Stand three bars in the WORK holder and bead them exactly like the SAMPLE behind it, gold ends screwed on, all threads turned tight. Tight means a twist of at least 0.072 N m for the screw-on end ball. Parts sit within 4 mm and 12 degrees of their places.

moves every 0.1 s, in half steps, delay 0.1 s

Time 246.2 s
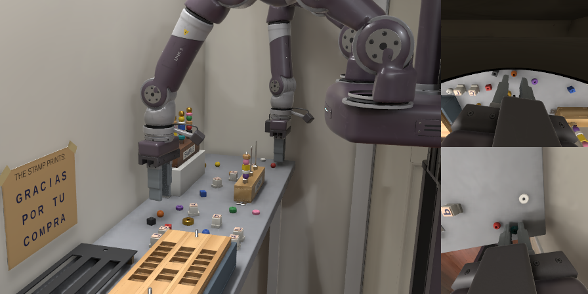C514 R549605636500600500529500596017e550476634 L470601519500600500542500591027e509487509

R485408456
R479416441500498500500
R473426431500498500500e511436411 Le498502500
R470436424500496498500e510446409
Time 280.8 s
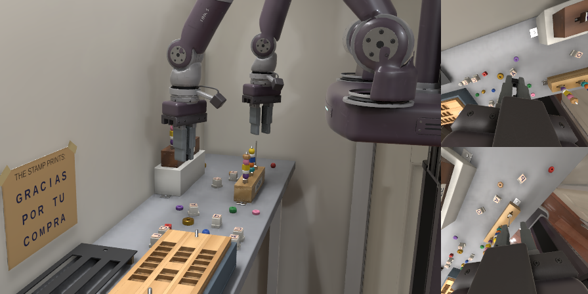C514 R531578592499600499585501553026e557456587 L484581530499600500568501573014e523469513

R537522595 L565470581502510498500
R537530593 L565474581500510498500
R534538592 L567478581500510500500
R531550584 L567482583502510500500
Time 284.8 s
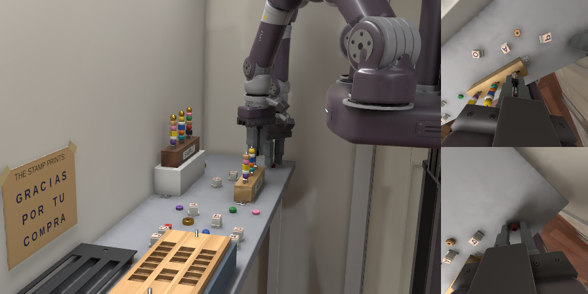C514 R544611628500600500585500553026e551485622 L526595585500600500584500555014e546481550

R502506498 L502522498
L502510498
L502504498
hold
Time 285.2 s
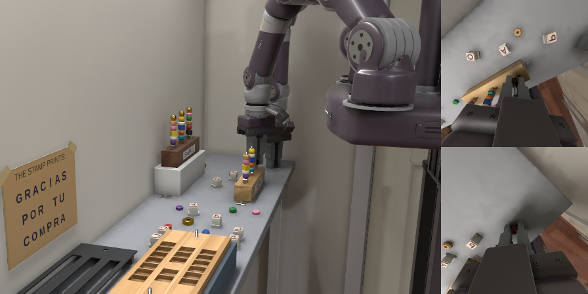C514 R544612628500600500585500553015e551486622 L527599585500600500584500555014e545483551

R500498498500500500494
hold
R502498498
hold
hold
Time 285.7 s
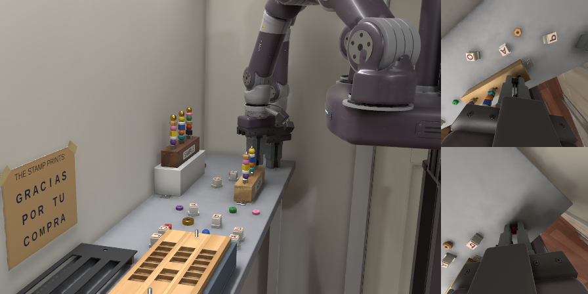C514 R544612628500600500585500553015e550486622 L526599585500600500584500555014e545483551

hold
L502498498500500500513
hold
hold
hold
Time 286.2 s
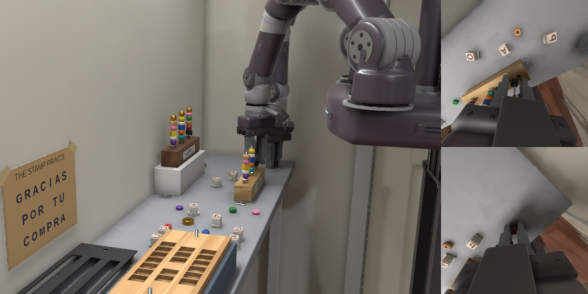C514 R544612628500600500585500553015e550486622 L527599585500600500584500555027e545483551

L502488498
L502470498
L502446500
L502424498
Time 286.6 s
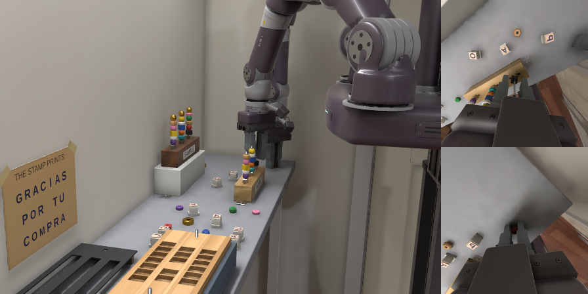C514 R544612628500600500585500553015e550485622 L527594585500600500584500555027e546481550

R502488498 L501424494
R502468498 L498442486500502500500
R501442494e505446491 L491460465500506500500e502484488
R496418486 L480474434500510500500
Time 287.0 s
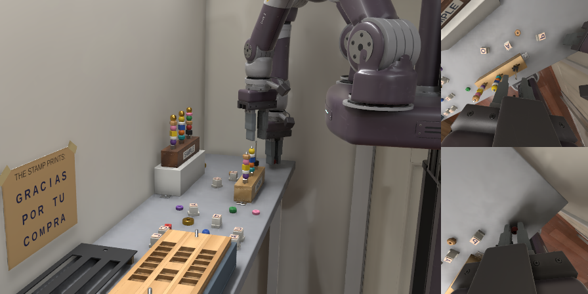C514 R544605628500600500585500553015e551479621 L525580582500600500585500553027e548469543

R490404473 L472486409500512500500
R488404459 L470492399500514500500
R482410446 L470496397498516500500
R476422435 L470500397498516500500
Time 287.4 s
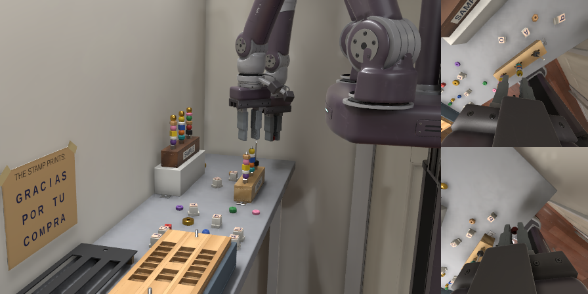C514 R541587622500600500585500553015e555465612 L520578564500600501589499545027e545464534

R472434423 L468502400498514502500
R466446414 L468504400498514502500
R464460408 L468506398498516500500
R465474406498500500500 L468508398498516500500
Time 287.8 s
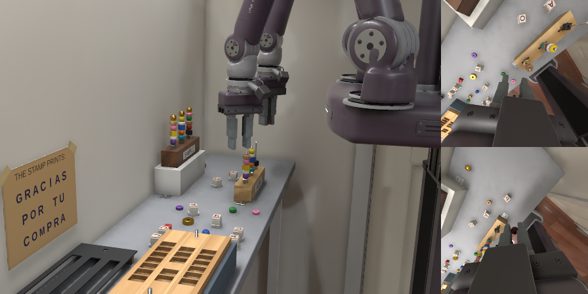C514 R533573602500600501585499553015e560452593 L512578540500600501594500533027e539460519

R469488416 L470510399498514502500
R475502433 L470510399498514502500
R483508454 L470512399498516500500
R490510475 L468516400498516500500
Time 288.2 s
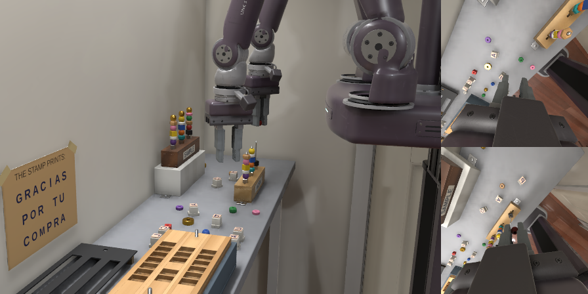C514 R528572588500600500585500553015e557452585 L505581518500600501598500522027e533460507

R498512488 L469518402498514502500
R501510494 L471520401498514502500
R502508498 L471524401498516502500
R502506500 L471528403498516500500
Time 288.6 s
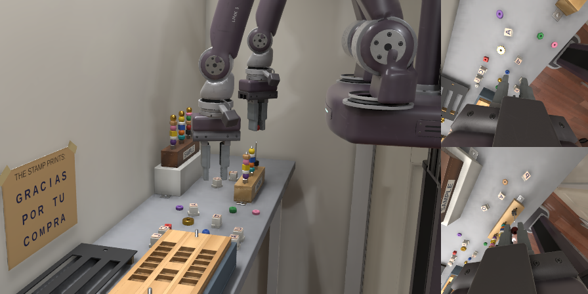C514 R527575586500600500585500553015e556454585 L500585499500600501599500512027e528463497

R502504500 L471536407498514500500
L472544411496512503500
L478546426496510503500
R502500502 L486544450498508500500
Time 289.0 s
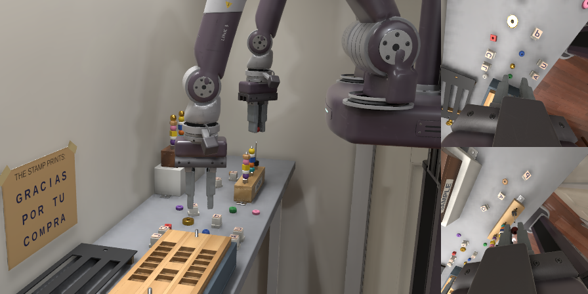C514 R527576586500600500585500553015e555455585 L494594479500600501600500502027e521470484

R502500502 L491536471
L496526486498502502500
L499516496
L502508500
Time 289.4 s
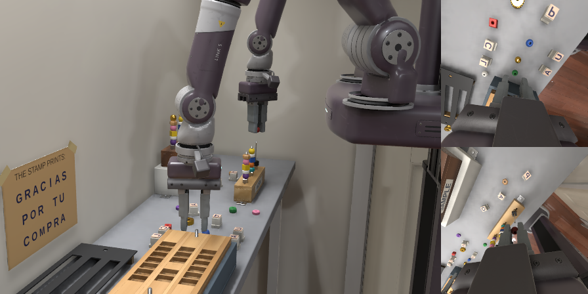C514 R527576586500600500585500553015e555455585 L492601474500600501600500498027e516478478

hold
L502500500
hold
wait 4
R502500502 L503498504
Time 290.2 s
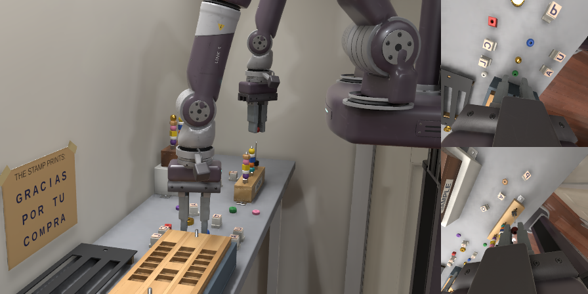C514 R527576586500600500585500553015e555455585 L492602473500600500600500498027e516479478

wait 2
R502498502
hold
R502500500
R500512502
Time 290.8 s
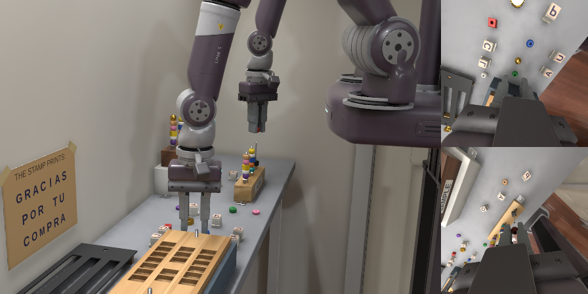C514 R527576586500600500585500553015e555455585 L492602474500600500600500498027e516479479

R500524502
R502528502
R502528502
R502538500
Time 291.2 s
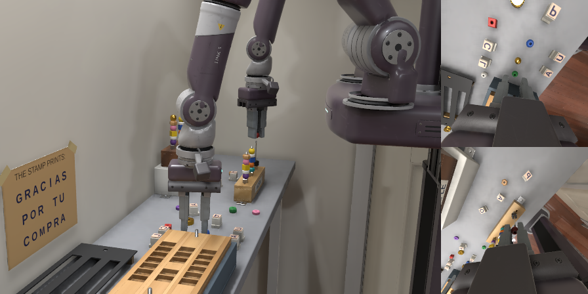C514 R527580586500600500585500553015e551458585 L492602474500600500600500498027e516479479

R502548500
R502550502
R502542502
R502528500
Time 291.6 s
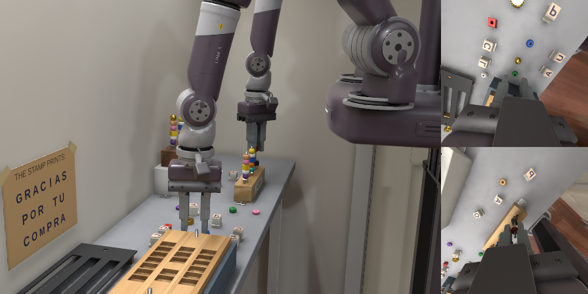C514 R527591586501600500585500553015e544466586 L492602474500600500600500498027e516479479

R502514500
R504506499
hold
hold
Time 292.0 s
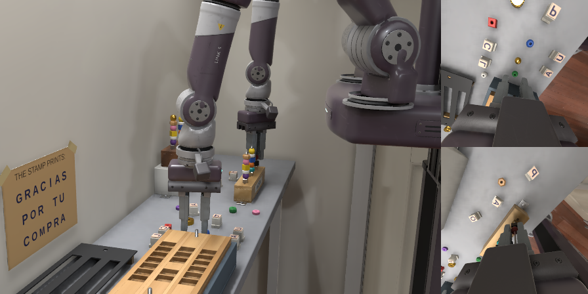C514 R527595586500600500585500553015e541470586 L492602474500600500600500498027e516479479

hold
R502498502500500500511
hold
hold
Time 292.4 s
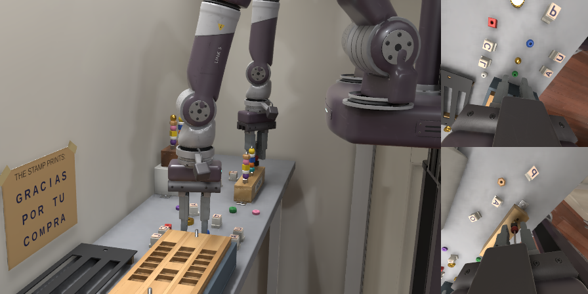C514 R527595586500600500585500553026e541470586 L492602474500600500600500498027e516479479

hold
R502490500
R500472500
R502450502
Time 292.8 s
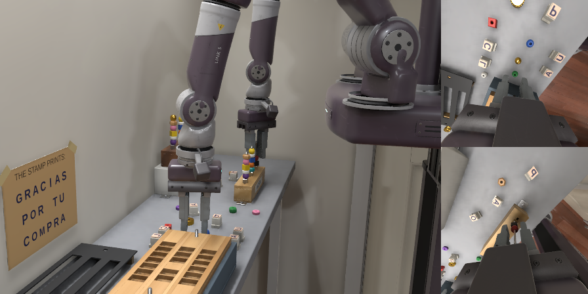C514 R527592586500600500585500553026e543467585 L492602474500600500600500498027e516479479

R502428502
R495430509500506500500
R483450521500514500500
R473474533500524500500
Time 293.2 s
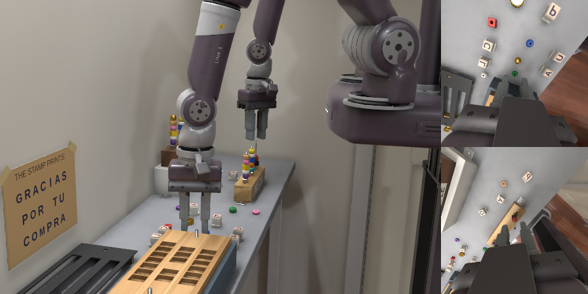C514 R526580587500600500586500551026e551458586 L492602474500600501600500498027e516479479

R466498542500532500500
R464518544502534500500
R465534546502534500500
R466550544500532500500
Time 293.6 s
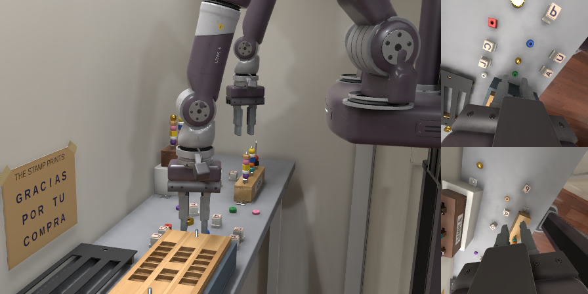C514 R518581596500600500596500529026e548459590 L492602474500600500600500498027e516479479

R470568539500528500500
R478572530502522502500
R488562516502512502500
R497544507500506502500
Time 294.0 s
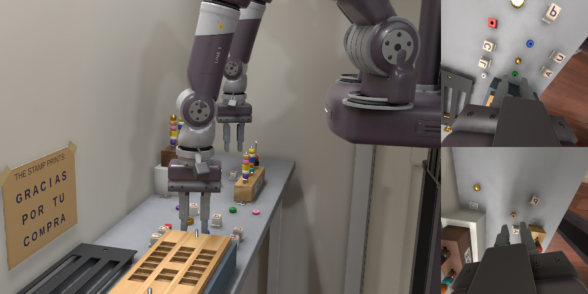C514 R512595604501600500599499510026e538472597 L492602474500600500600500498027e516479479

R502526502 L502498500
R502514500
R502508500
R500504500
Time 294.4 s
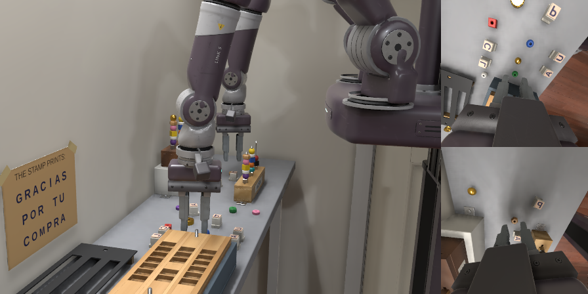C514 R512601604500600500600500509026e535478598 L492602474500600500600500498027e516479479

hold
hold
hold
R502514500
R504530499
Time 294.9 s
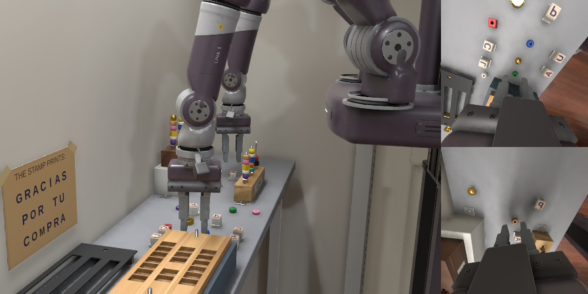C514 R511601604500600500600500509026e534479598 L492602474500600500600500498027e516479479

R504540499
R502540500
R502528500
R502516500
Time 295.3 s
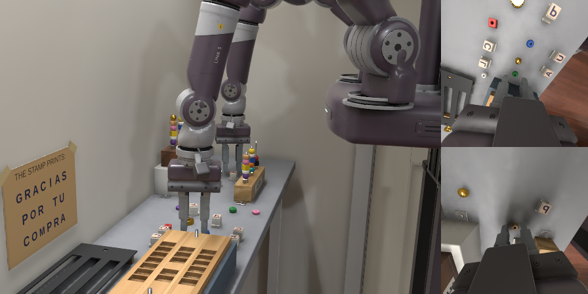C514 R512609604500600500600500509026e531486599 L492602474500600500600500498027e516479479

hold
hold
R502498500500500502486
hold
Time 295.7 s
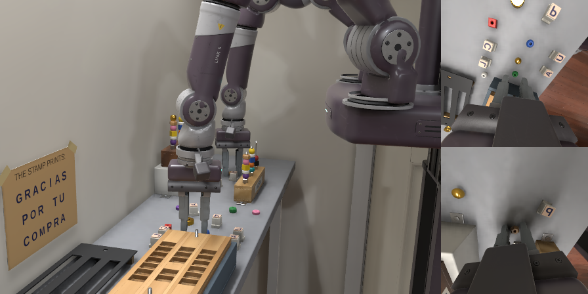C514 R512612604500600500600500509026e531488599 L492602474500600500600500498027e516479479

hold
hold
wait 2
R502480502
R502458500
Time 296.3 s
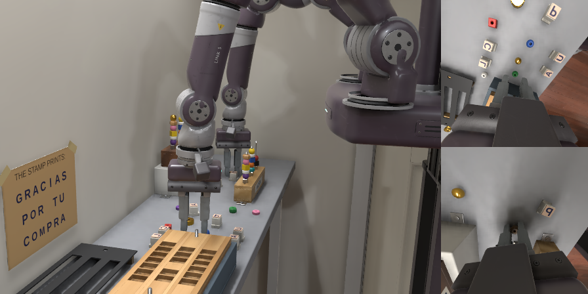C514 R512612604499600500600501509017e531488599 L492602474500600500600500498027e516479479

R504434497
R507412493500498498500
R512402488500494498500
R519404481500492498500
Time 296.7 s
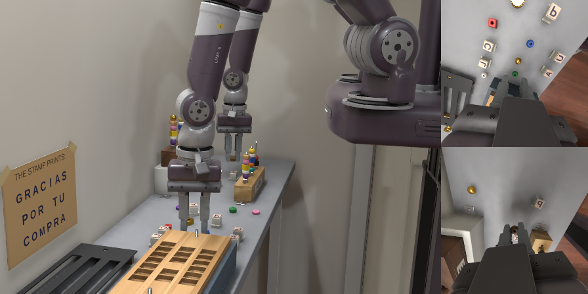C514 R512595603499600500600501510017e539471596 L492602474500600500600500498027e516479479

R528408471500490498500
R535416462500486498500
R543432451500480498500
R548452446498478498500
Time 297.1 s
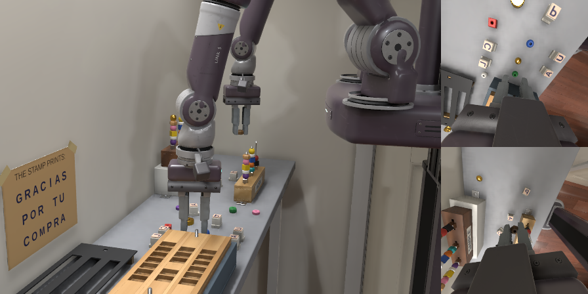C514 R518576596499600501598501519017e552456589 L492602474500600500600500498027e516479479

R542478455498482498500
R530498469500488498500
R517510481500494498500
R509512491498496500500
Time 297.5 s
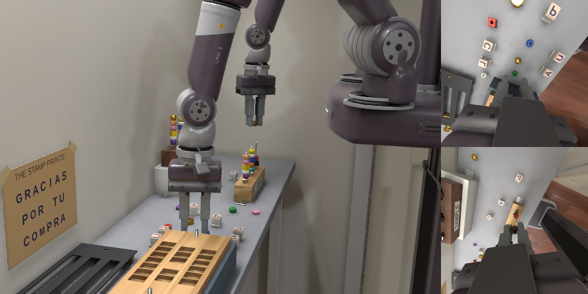C514 R526572587500600501595500531017e557453585 L492602474500600500600500498027e516479479

R506510497
R504508499
R504506499
R502506500
